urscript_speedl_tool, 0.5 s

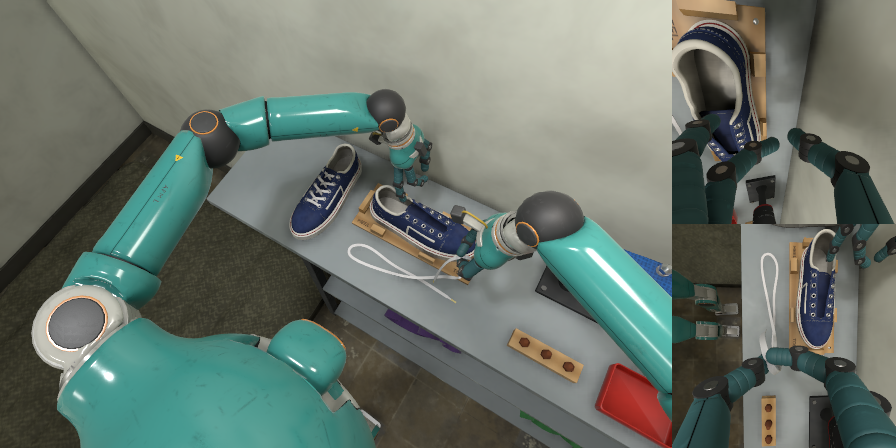R 161 679 253, -20 96 20, 50 -8 86, 15, tips 0 -17 146, 12 -8 133, -12 38 146. L 110 771 484, 35 93 4, 51 -23 83, 37, tips 0 12 145, 12 -72 147, -12 -12 146. Base. Camera 1693, -9 90 42, 99 10 0

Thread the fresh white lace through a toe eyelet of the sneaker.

speedl(in_tool([0.022, 0.041, -0.005, -0.04, -0.05, 0.70]), a=5) # right
rq_move(228) # right
set_thumb([0.000, 0.000, 0.000]) # right
set_index([0.000, 0.000, 0.000]) # right
set_middle([0.000, 0.000, 0.000]) # right
speedl(in_tool([0.000, 0.000, 0.000, 0.00, 0.00, 0.00]), a=5) # left
rq_move(181) # left
set_thumb([0.000, 0.000, 0.000]) # left
set_index([0.000, 0.000, 0.000]) # left
set_middle([0.000, 0.000, 0.000]) # left
set_base([0.000, 0.000, 0.000])
